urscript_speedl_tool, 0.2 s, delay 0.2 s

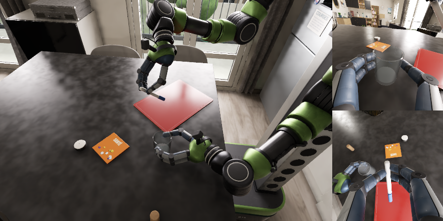R -54 343 450, -40 76 -52, -73 8 68, 6, tips 0 -11 145, 12 12 146, -12 12 146. L 2 475 333, -94 17 28, 29 0 96, 51, tips 0 34 145, 12 -34 147, -12 -34 147. Camera 1399, 1 70 71, 100 -2 0

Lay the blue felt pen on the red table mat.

speedl(in_tool([-0.101, 0.055, 0.021, -0.07, -0.67, 0.14]), a=5) # right
rq_move(255) # right
set_thumb([0.000, 0.000, 0.000]) # right
set_index([0.000, 0.000, 0.000]) # right
set_middle([0.000, 0.000, 0.000]) # right
speedl(in_tool([0.000, 0.000, 0.000, 0.00, 0.00, 0.00]), a=5) # left
rq_move(181) # left
set_thumb([0.000, 0.000, 0.000]) # left
set_index([0.000, 0.000, 0.000]) # left
set_middle([0.000, 0.000, 0.000]) # left
